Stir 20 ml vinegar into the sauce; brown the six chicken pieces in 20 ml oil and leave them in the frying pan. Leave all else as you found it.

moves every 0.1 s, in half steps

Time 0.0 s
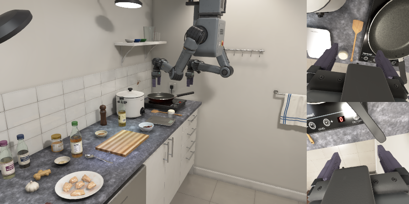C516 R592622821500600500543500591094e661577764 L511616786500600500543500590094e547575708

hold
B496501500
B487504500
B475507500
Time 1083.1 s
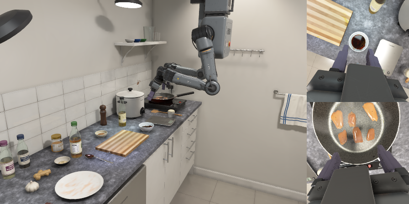C516 R533631825490599504543500590094e611584768 L497614667459591508520500598046e599584634

hold
hold
hold
hold
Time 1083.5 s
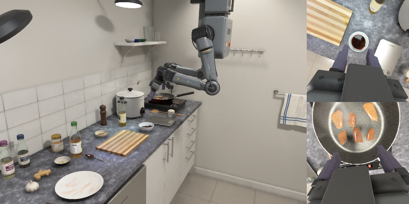C516 R533631825490599504543500590094e611584768 L497614667459591508520500598046e599584634

hold
hold
hold
hold
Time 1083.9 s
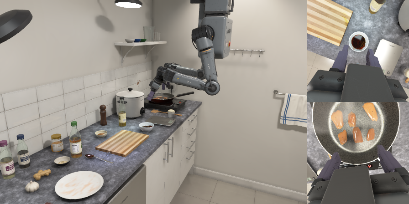C516 R533631825490599504543500590094e611584768 L497614667459591508520500598046e599584634

hold
hold
hold
hold
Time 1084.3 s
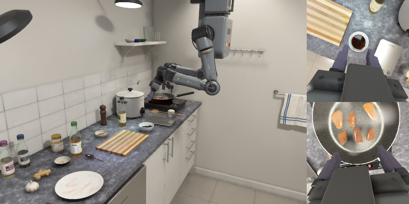C516 R533631825490599504543500590094e611584768 L497614667459591508520500598046e599584634

hold
hold
hold
hold
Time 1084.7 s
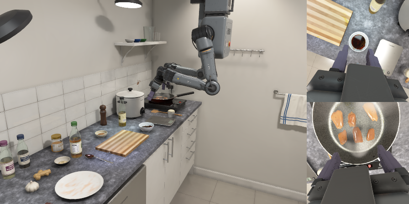C516 R533631825490599504543500590094e611584768 L497614667459591508520500598046e599584634

hold
hold
hold
hold
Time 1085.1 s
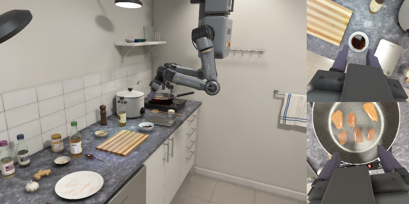C516 R533631825490599504543500590094e611584768 L497614667459591508520500598046e599584634

hold
hold
hold
hold
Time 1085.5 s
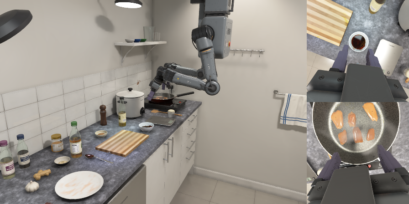C516 R533631825490599504543500590094e611584768 L497614667459591508520500598046e599584634

hold
hold
hold
hold
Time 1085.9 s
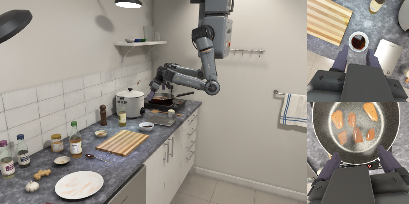C516 R533631825490599504543500590094e611584768 L497614667459591508520500598046e599584634

hold
hold
hold
hold
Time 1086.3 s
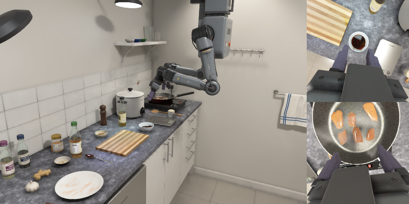C516 R533631825490599504543500590094e611584768 L497614667459591508520500598046e599584634

hold
hold
hold
hold
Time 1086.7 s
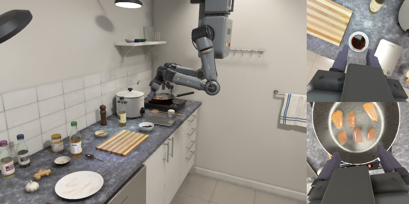C516 R533631825490599504543500590094e611584768 L497614667459591508520500598046e599584634

hold
hold
hold
hold
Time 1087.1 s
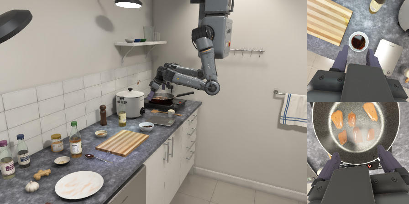C516 R533631825490599504543500590094e611584768 L497614667459591508520500598046e599584634

hold
hold
hold
hold
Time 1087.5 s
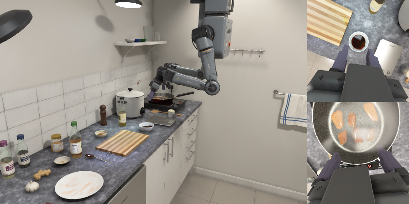C516 R533631825490599504543500590094e611584768 L497614667459591508520500598046e599584634

hold
hold
hold
hold
